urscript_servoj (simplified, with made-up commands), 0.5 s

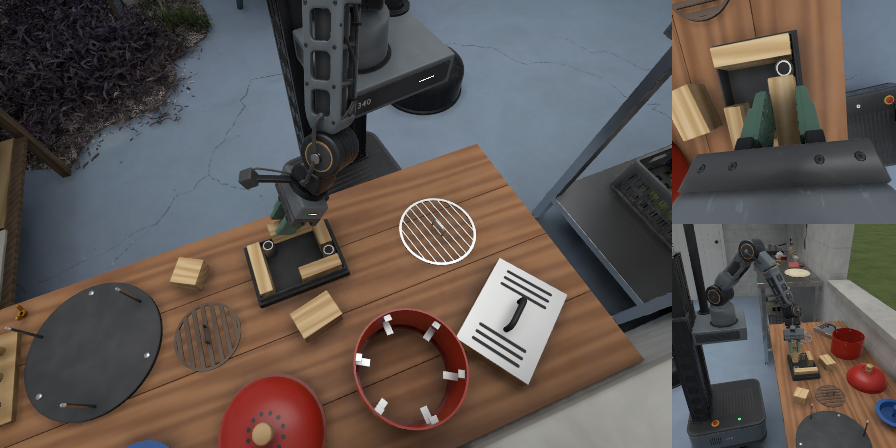R joints 34 36 114 -70 32 -57, 391 -335 857, -5 -56 -83, -100 8 1, 26. Torso joints 491. Base. Camera 742 -362 1434, -46 17 -87, 44 90 -6
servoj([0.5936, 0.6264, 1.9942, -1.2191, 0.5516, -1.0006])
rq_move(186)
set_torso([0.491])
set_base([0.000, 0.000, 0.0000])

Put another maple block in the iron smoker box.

servoj([0.5861, 0.6847, 1.9716, -1.2642, 0.5475, -0.9310])
rq_move(207)
set_base([0.000, 0.000, -0.0005])
